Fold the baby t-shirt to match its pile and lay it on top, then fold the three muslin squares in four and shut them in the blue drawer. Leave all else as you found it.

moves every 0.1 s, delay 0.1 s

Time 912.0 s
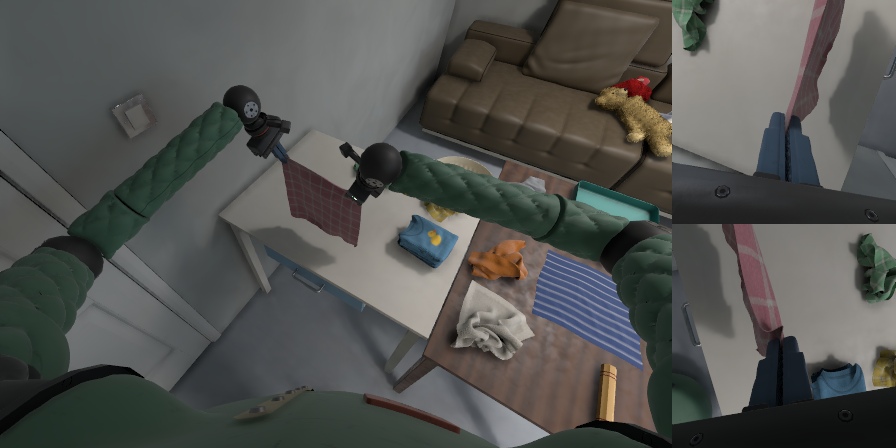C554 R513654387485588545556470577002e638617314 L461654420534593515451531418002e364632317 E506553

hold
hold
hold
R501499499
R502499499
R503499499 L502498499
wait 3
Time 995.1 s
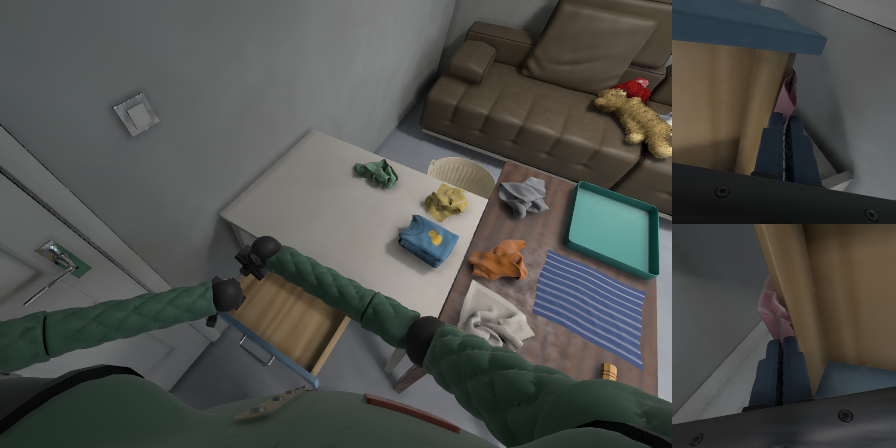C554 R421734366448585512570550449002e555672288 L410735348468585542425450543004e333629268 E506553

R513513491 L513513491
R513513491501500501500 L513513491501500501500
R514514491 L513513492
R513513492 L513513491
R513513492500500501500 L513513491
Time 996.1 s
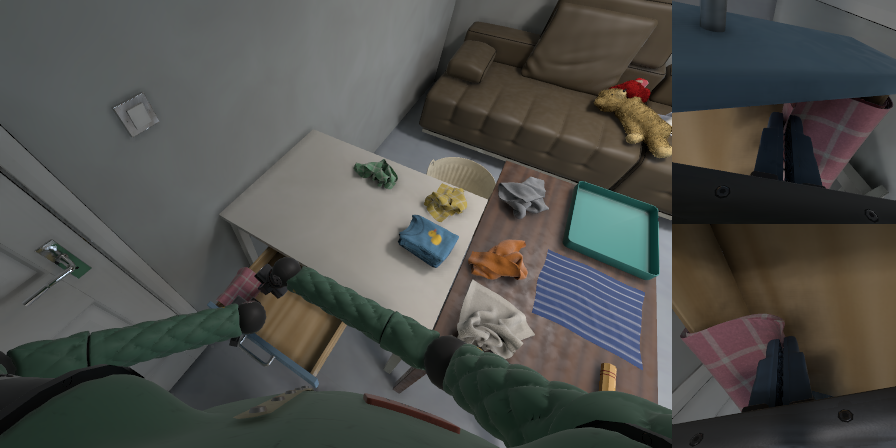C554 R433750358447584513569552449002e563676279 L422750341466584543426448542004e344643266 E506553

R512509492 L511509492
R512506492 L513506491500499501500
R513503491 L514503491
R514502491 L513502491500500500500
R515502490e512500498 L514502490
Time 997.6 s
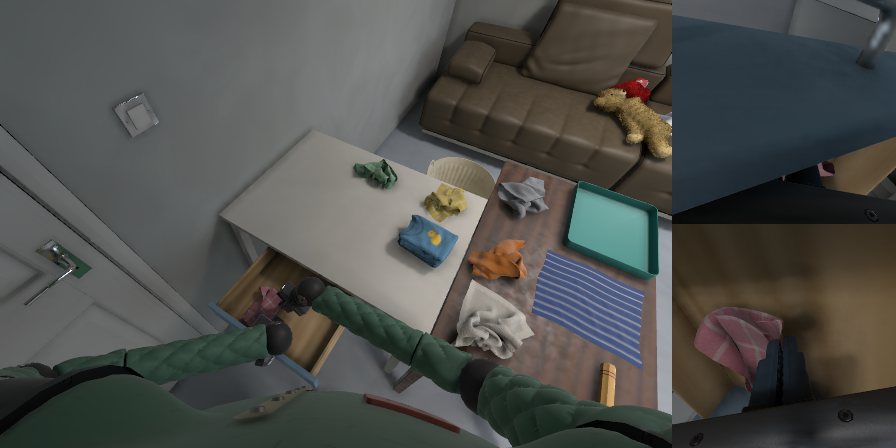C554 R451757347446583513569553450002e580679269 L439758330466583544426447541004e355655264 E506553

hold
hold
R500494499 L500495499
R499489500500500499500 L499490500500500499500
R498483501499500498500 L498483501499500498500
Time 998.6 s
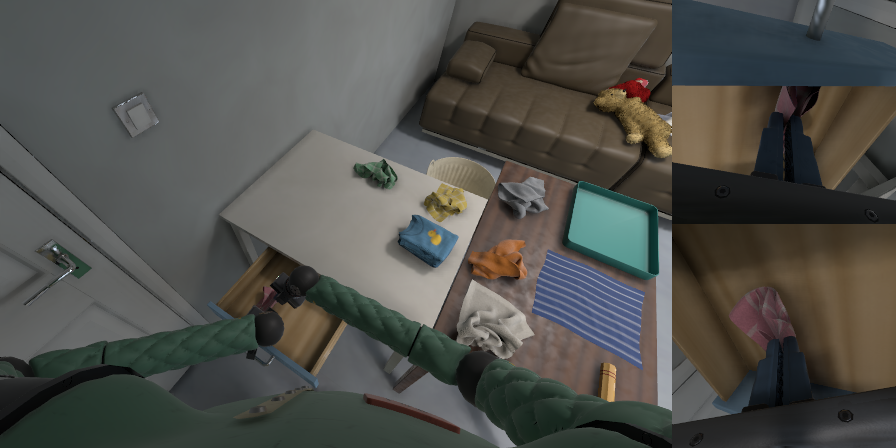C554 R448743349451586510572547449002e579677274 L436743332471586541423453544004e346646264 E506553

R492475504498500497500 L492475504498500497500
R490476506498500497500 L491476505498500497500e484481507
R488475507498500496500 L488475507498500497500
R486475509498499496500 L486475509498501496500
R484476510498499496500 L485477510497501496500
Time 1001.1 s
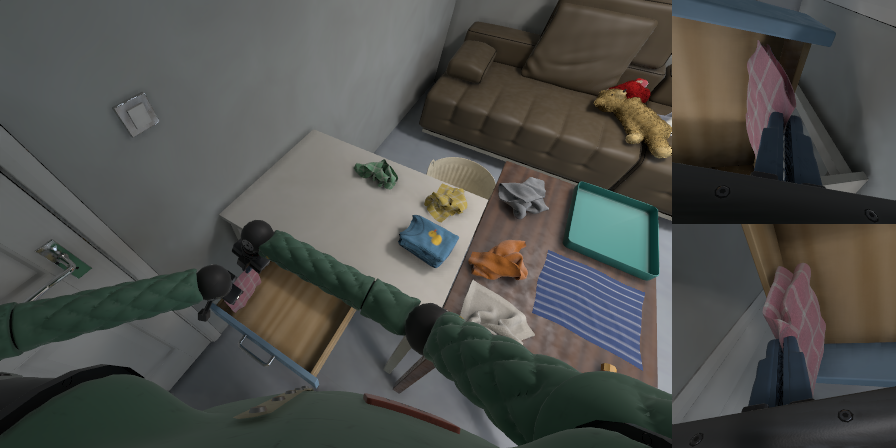C554 R426722363464593501578531446002e554668296 L414722345484593533418469549004e326618267 E506553

hold
hold
hold
hold
hold
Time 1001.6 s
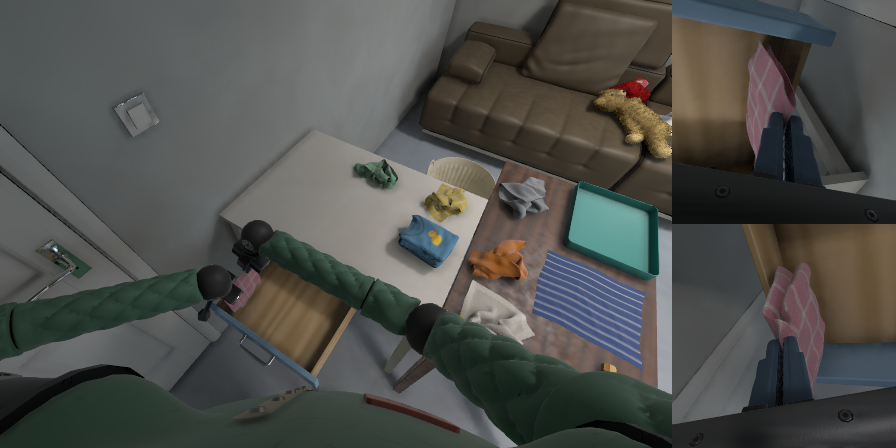C554 R426722363464593501578531446002e554668296 L414722345484593533418469549004e326618267 E506553

R501499499 L501499499
R501501499 L501502499
R502505499 L502505499
R502508498 L502507498
R503509497 L502508497
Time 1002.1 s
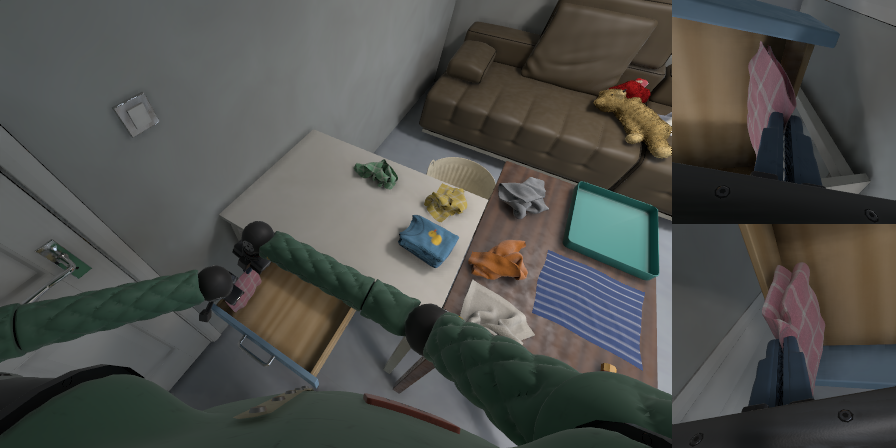C554 R426724363464593501578531446002e553668295 L415724345484593533418469549004e327620267 E506553

R505507496 L505508496
R508505495 L508506495
R510505493501500501500 L511505493501500501500
R512505492501500502500 L512505492501500502500e507510503
R514505491501500502500 L513505491501500502500
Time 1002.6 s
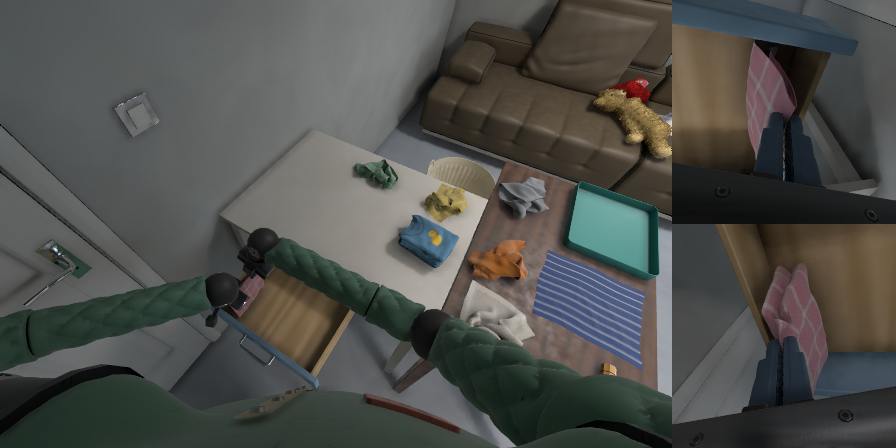C554 R430728360463593502578532446002e558670292 L419728343483593533419468548004e330625267 E506553

R515506491501501503500 L515505491502500502500
R515507490502501503500 L516507489502499503500
R517507489502500503500 L516507489502499504500
R516508489502500503500 L516509489502500503500
R515510490502500503500 L515510490502500503500
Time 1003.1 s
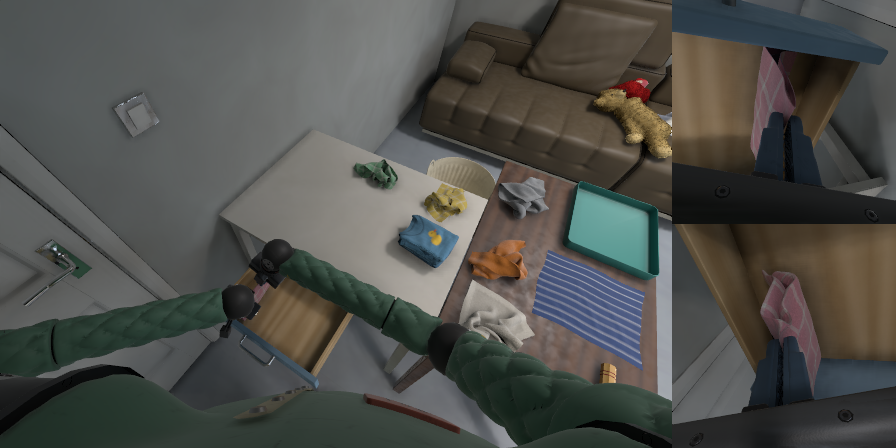C554 R438733355458591505576538447002e567673285 L426733338478591536420462547004e335633266 E506553

R514512490502500503500 L515512490502500503500
R515514490502500503500 L514513490502499503500
R514515490502501504500 L514515490502499503500
R513514492502501504500 L513515491502500503500
R513516492502500503500 L513516491502500503500
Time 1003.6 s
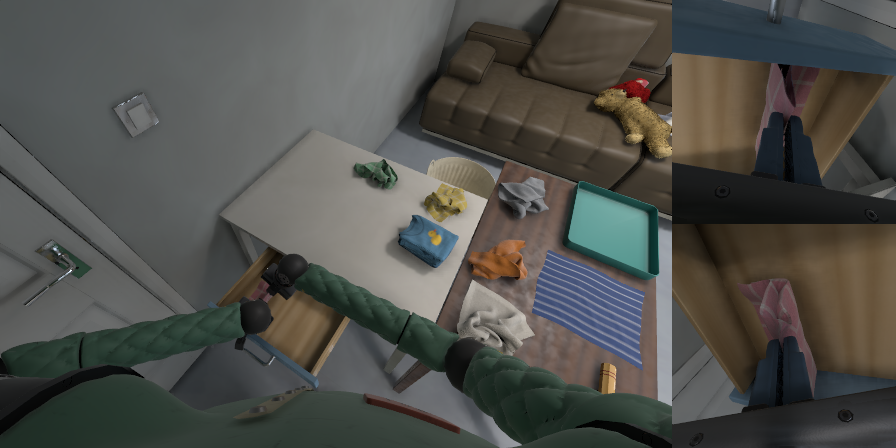C554 R444740351453588508573543448002e574676279 L433740334474588539422457545004e341641265 E506553

R512517492502500503500 L513517492502500503500e516516501
R511516493502501503500 L510516493502500504500e515514502
R510517493502501503500 L510516494502500504500
R508516494502500503500 L508516493502499503500
R508514495502500503500 L508515494502499502500
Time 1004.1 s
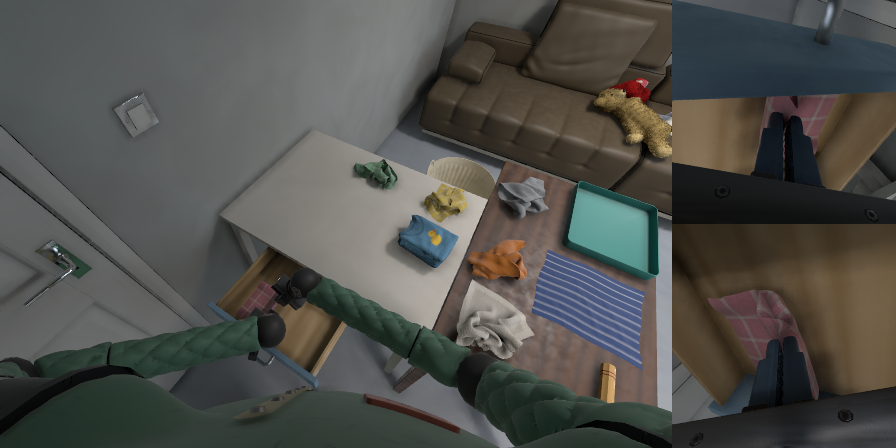C554 R449749348449585511570549449002e579678272 L438749330468585542424451543004e349650264 E506553

R508514495502500502500 L506514495502500502500
R507514495501500502500 L507513496
R505511496e501500500 L505511496501500501500
R504508498501500501500e500500502 L504508497
Re499500502 L503504498500500501500
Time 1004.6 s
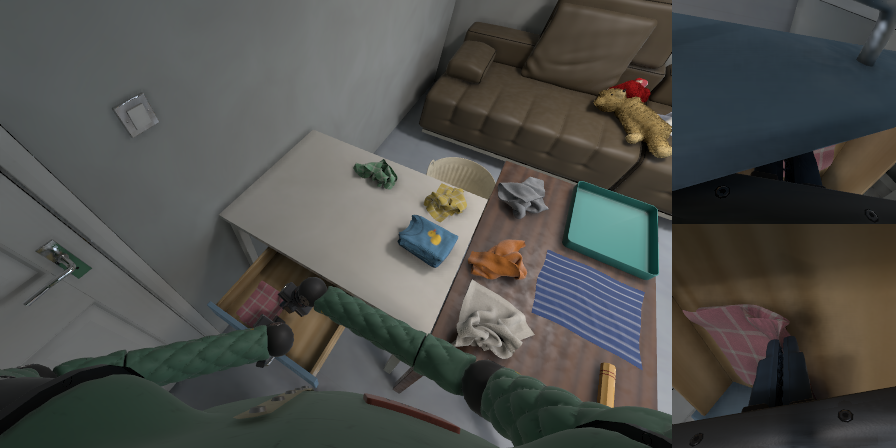C554 R452757346446583513569553450002e582679268 L441757329466583544426448541004e355656262 E506553

R501500499
hold
hold
R502498498 L502497498
R504496497 L504496497
R506495496 L506495496
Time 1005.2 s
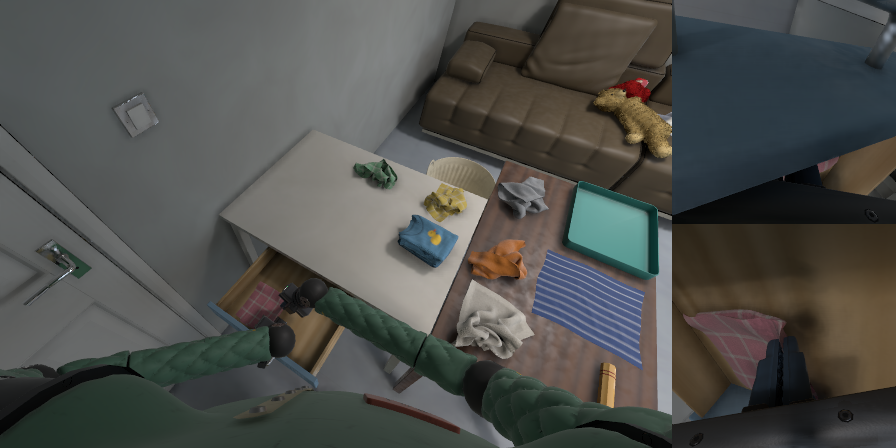C554 R453757345446583513569553450002e583679268 L442757328465583544426447542004e356656262 E506553

R507495495 L507495495
R508497494 L508497494
R509499494 L508499494
R509501494 L509501494
R509501494 L509502494
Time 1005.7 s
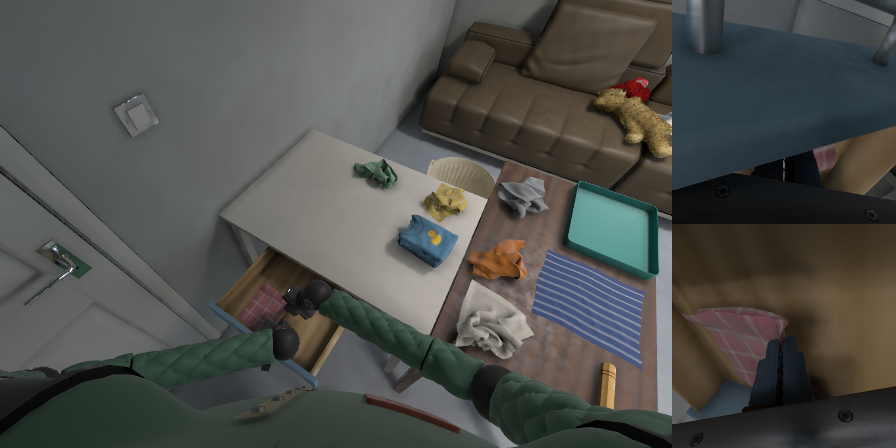C554 R457756343446583513569553450002e587679265 L445756326465583544426447542004e358658261 E506553

R507501495 L507501495
R505501496 L505500496e503501503
hold
R501499499
hold
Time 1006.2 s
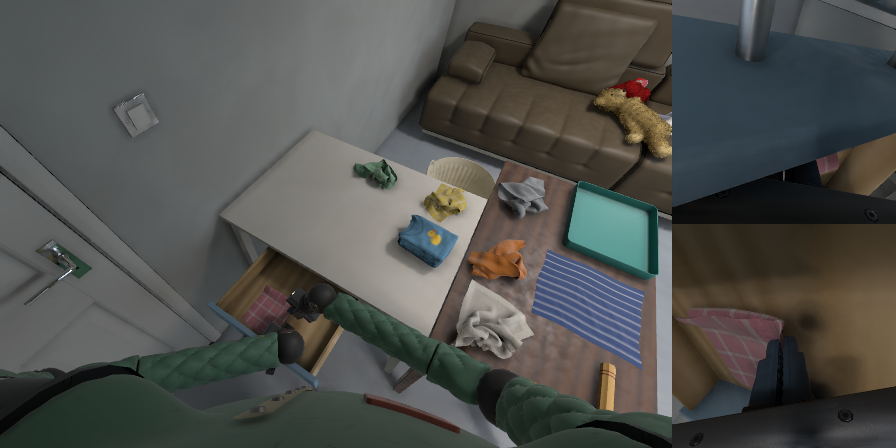C554 R459757341446583513569553450002e588679264 L448757324465583544426447542004e360659262 E506553

R501498499
R501498499500500500510 L501499499500500500504
R501498499500500500506
R501498500500500500512 L501498499500500500510
R501497499
R501497498500500500510 L501497499
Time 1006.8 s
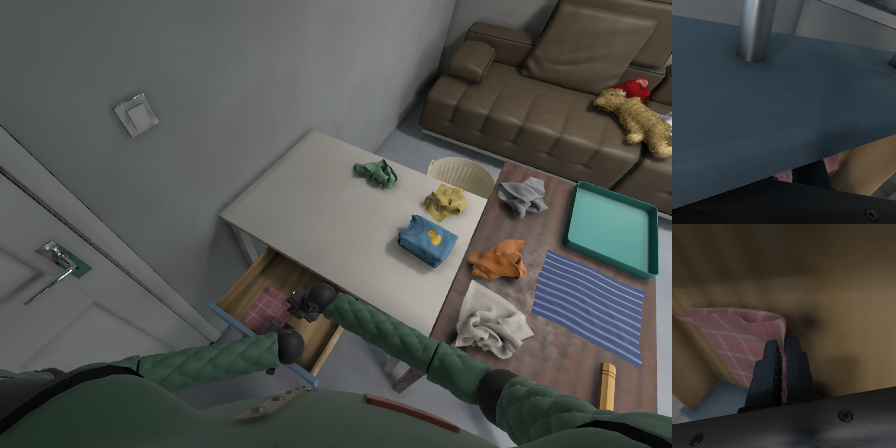C554 R459757341446583513569553450006e588679264 L448757324466583544426447542014e360659262 E506553

R503498497 L503498498
R506499496 L506498496
R509499494 L509498494
R510498493 L510498493500500500503
R512498492500500499500e510498500 L512499492500500499500
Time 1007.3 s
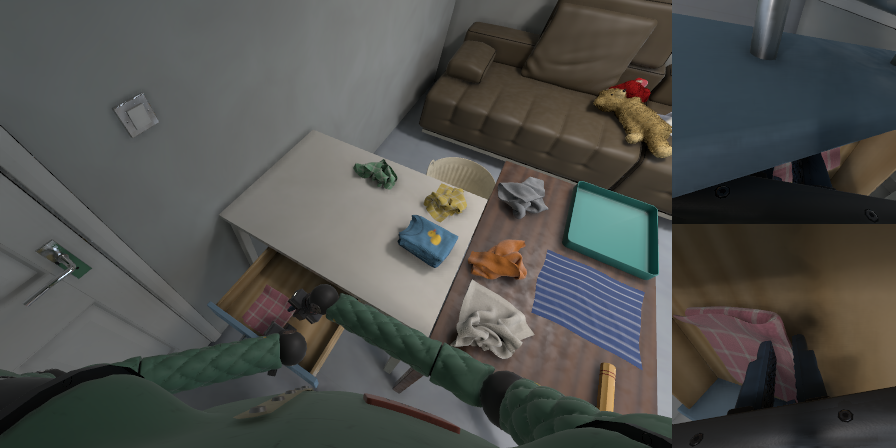C554 R461757340446583513569552450016e590679263 L450757323466583544426447542014e361660261 E506553

R513498492499500499500 L513499491499500498500
R512498493499500499500 L512498492
R510497493499500498500 L510496493499500498500
R509493494498500497500 L509493494498500497500
R507487495498500496504 L507488495498501497503
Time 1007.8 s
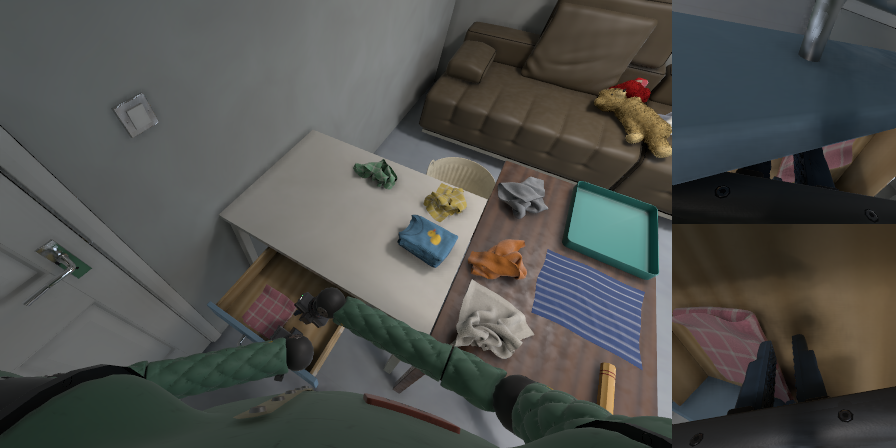C554 R467756336448585512570550449016e596678261 L455756319468585542424450542017e363662260 E506553

R506480496497499495500 L506480497497501496500e492493505
R505475496497499495509 L505474496497500495505e488490505
R505471498497498494500 L505471497497500494500
R506470498497497494505 L504471495496501494505
R508469500497496493500 L503469495495501493500
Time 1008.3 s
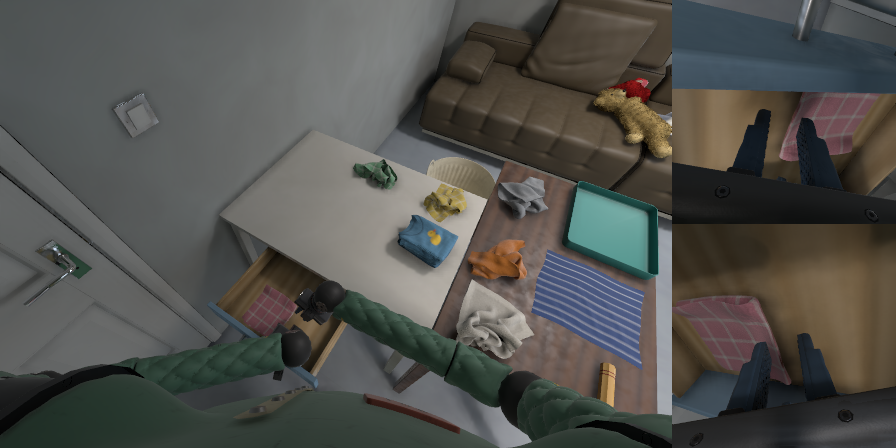C554 R470744335457590506576540448030e599676265 L459745317477590537421460546030e357657261 E506553

R509467503497494492500 L504467494495501492500
R510466506498491492500e504487532 L503467494495501492500
R512467508499489492500e505485535 L503467494495501493500
R513472510500487494500 L501472493496501494500
R511480511501486496500 L499480492497500496500
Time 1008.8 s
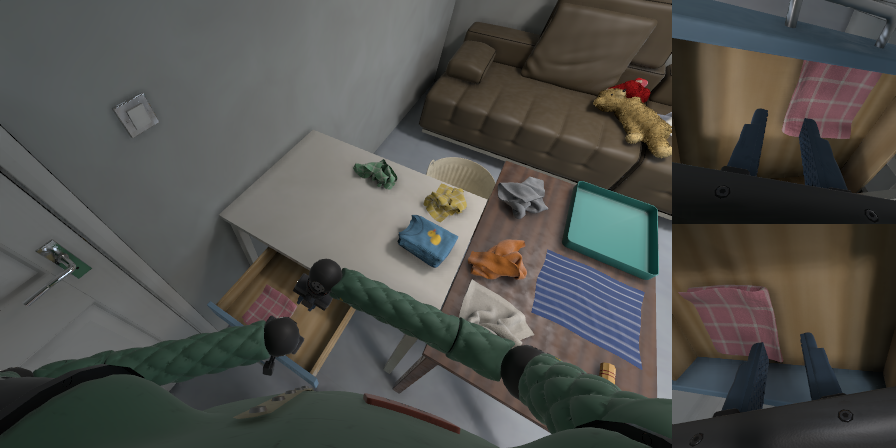C554 R475728338470595498587527459030e603669279 L460728314490595529417476550030e348650261 E506553

R507489507501491498500 L499490494499500498500
hold
L500499499500500500500
hold
hold
hold
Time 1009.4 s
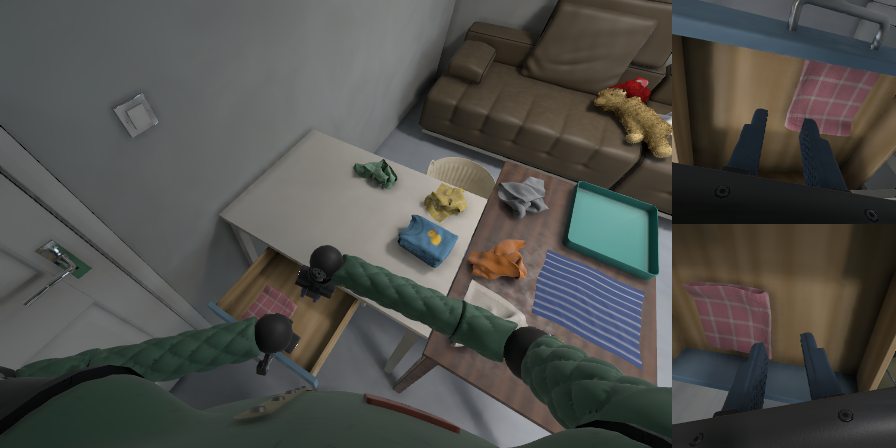C554 R478724340472596496592525469030e604667283 L459724312493596527416479551030e346648260 E506553

hold
R500499500
L501499499
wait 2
R503496501500499500500
R506492503501497500500
R510486505502495499500
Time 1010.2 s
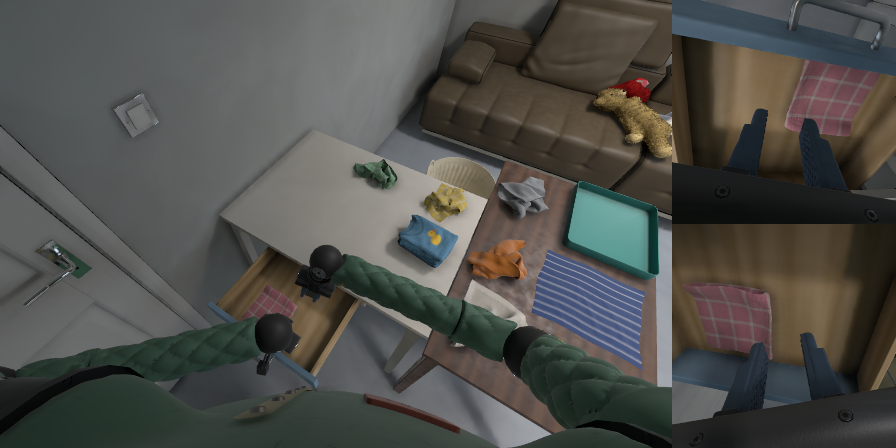C554 R478724341472596495592525469030e604667283 L459725312493596527416479551030e346648260 E506553

R513482507503493499503
R517478510504491499500
R520477512504490499500
R521477513505489499500
R523478514505488499500
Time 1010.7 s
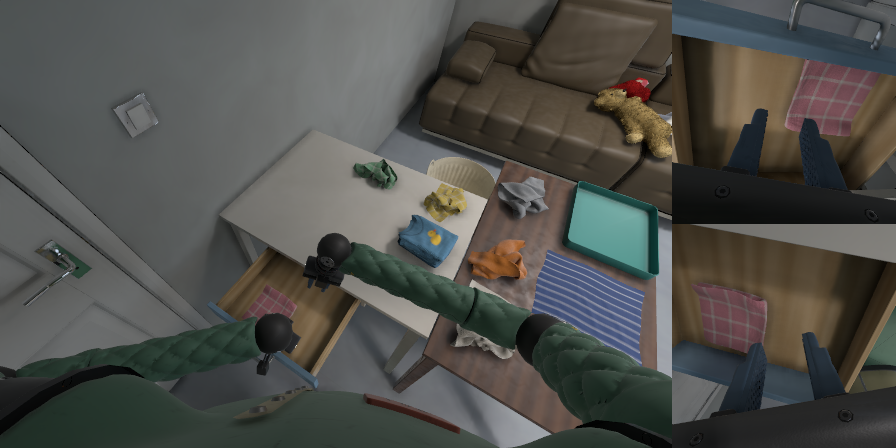C554 R485715345475597497596525484033e610661288 L459725312493596527416479551030e346648260 E506553

R523482514504488498500
R526485516504489498500
R526490516504489498503
R529493518504488498500
R531494520504487498500
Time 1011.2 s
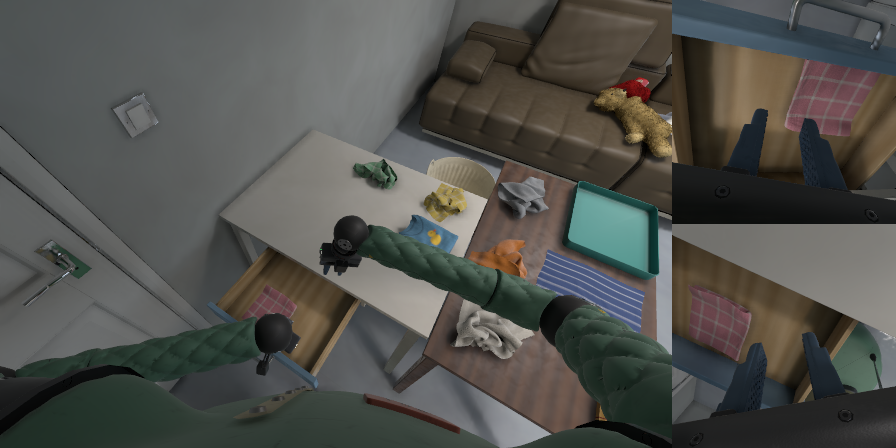C554 R499706355478598501597522509033e623650295 L459725312493596527416479551030e346648260 E506553

R536495523504486498500
R539495525505486498500
R541495526505486497500
R545494528504485497500
R546495529504484497503
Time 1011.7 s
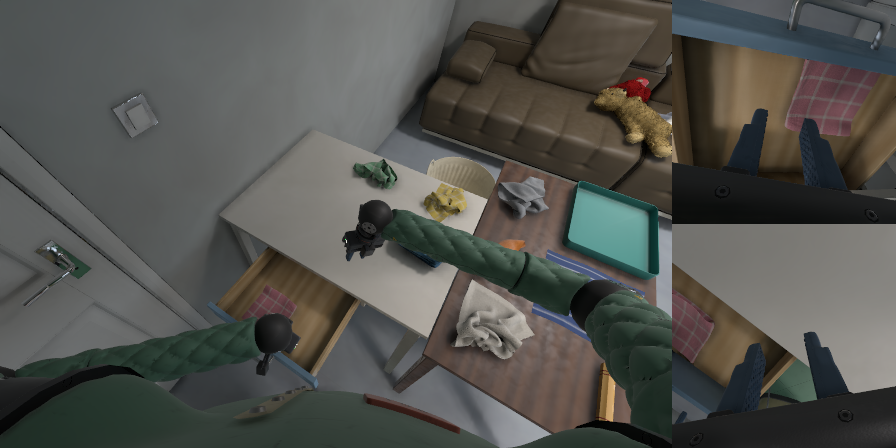C554 R516704366482598503593516532036e632640298 L459725312493596527416479551030e346648260 E506553

R548496531504484497500
R548496531504484496500
R549496531503484496500
R549496531503484496500
R548497531503484496500
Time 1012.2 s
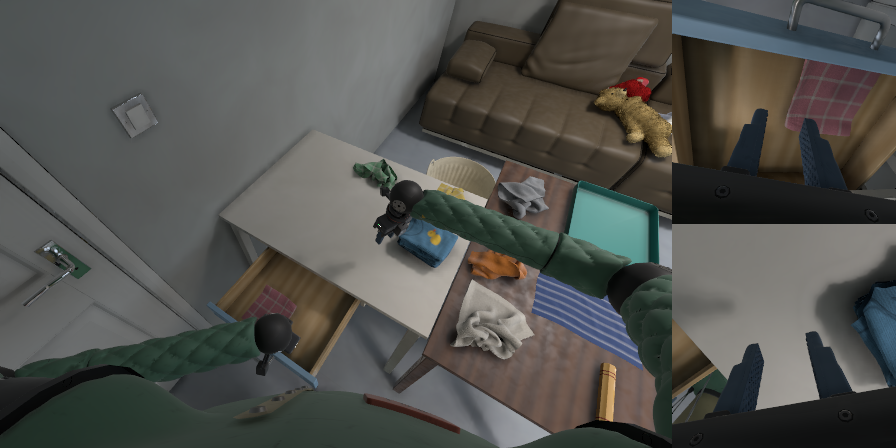C554 R543703385487599505579507561039e645625300 L459724312493596527416479551030e345648259 E506553

R547497530503485496500
R545497529503485497500
R544497528503485496500
R541497525502486496500
R537498523502487496500
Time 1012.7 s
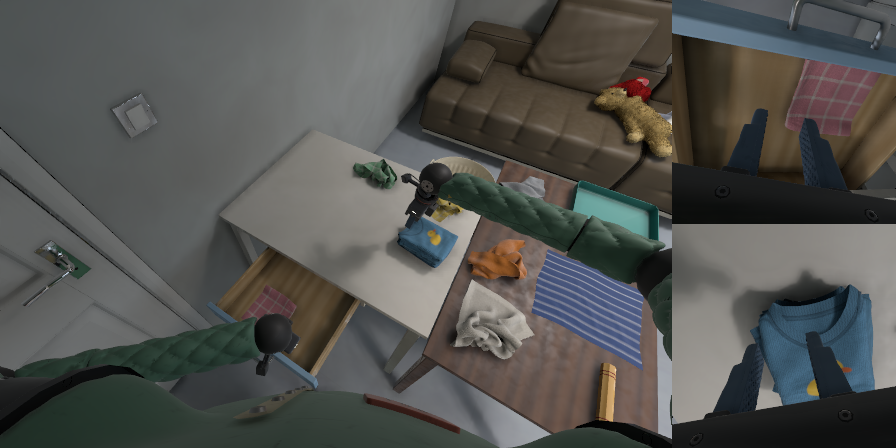C554 R567702400492599507559499581039e650617302 L459724312493596527417479551030e345648259 E506553

R536500523502488496500
R536502523502488496500
R537505522501487496500
R536507522501488496500
R533509521501489496500
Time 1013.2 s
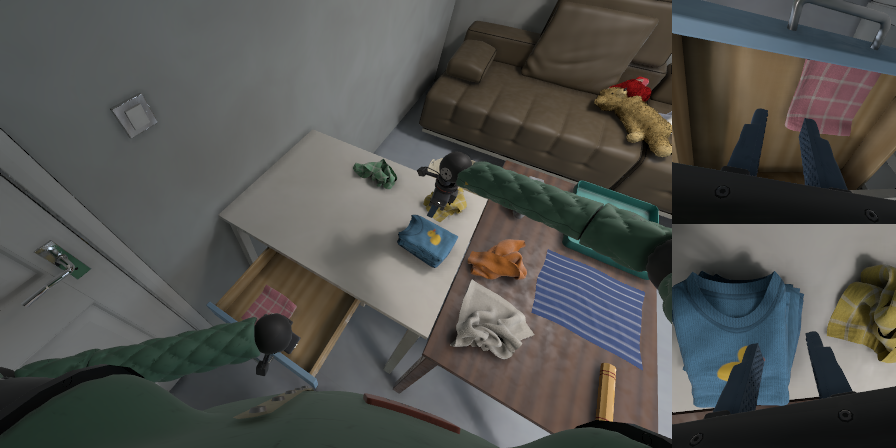C554 R587704413497600508538494592039e651612305 L459724312493596527417479551030e345648259 E506553

R529511518501489497500
R523512513501491497500
R515512508500493498500
R508514504500495499500
R504516501500496499500
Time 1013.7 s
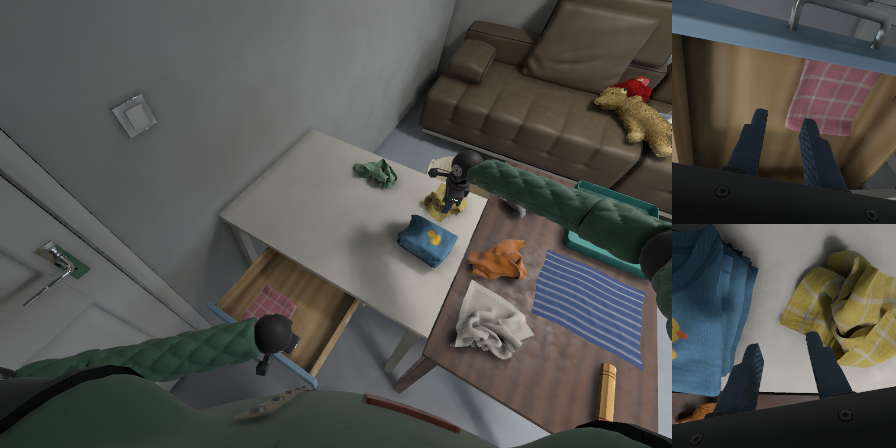C554 R598710420501600508523492597039e648612307 L459724312493596527417479551030e345648259 E506553

R501521499501497499500
R501523500501497500500
R501524499500497500500
R501521499
R500516499500499499500
